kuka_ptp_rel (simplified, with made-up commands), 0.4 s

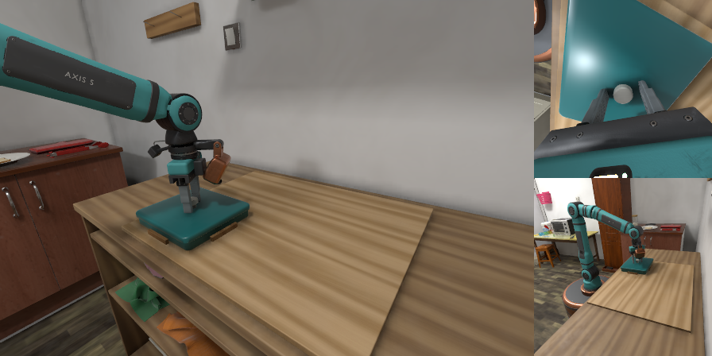R joints -3 -5 117 0 67 52, 585 30 64, 0 0 -100, 75 66 0, 54. Base. Camera 304 -543 340, 65 68 -34, 71 -70 -5

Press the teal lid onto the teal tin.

PTP_REL {A1 0.03, A2 -0.22, A3 -0.76, A4 -0.01, A5 0.98, A6 -0.02}
GRIP(59.9)
